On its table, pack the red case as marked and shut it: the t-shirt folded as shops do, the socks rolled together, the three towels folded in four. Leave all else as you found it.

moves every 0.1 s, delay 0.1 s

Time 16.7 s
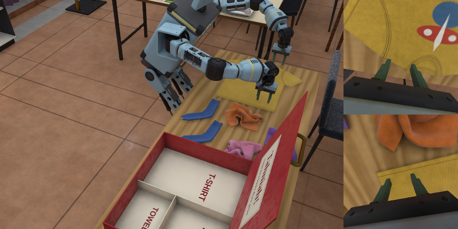C542 R632803608500600500410500544052e556737594 L677802704499600500410499544052e639719766

R500510500 L502512500
R499503499500500500497 L500504501500500499497
R500499499
L500499500
hold
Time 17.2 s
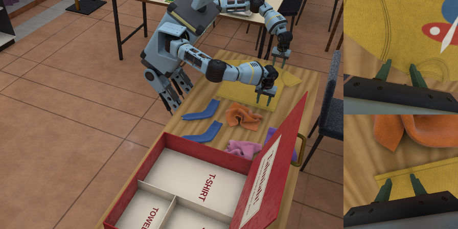C542 R632807608500600500410500543049e556740595 L678807704500600500410500544049e640723765

hold
R500502500 L500502500
R500506500 L500506500
R500509500 L500509500
R500509500 L500509500
R500507500 L500507500
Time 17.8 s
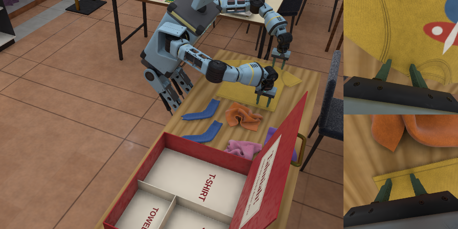C542 R632809608500600500410500543049e556741595 L678809704500600500410501544049e640725764

R500505500 L500505500
R500504500 L500503500
R500504500 L500503500
R500503500 L500503500
R500504500 L500503500
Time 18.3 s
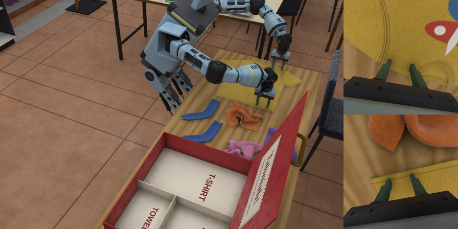C542 R632811608500600500410500543049e557743595 L678811704501600500410501544049e640726764

hold
L500504500
hold
hold
R500504500500500500495 L500503500500500501495
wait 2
R500503500 L500504500
R500503500500500500495 L500504500500500500495
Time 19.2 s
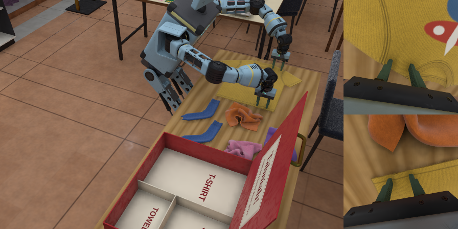C542 R632812608500600500410500543044e557743595 L678811704500600500410500544045e640726764

hold
R500504499500500500497 L500503500500500500497
hold
R500503499500500500497 L501504500501500500497
hold
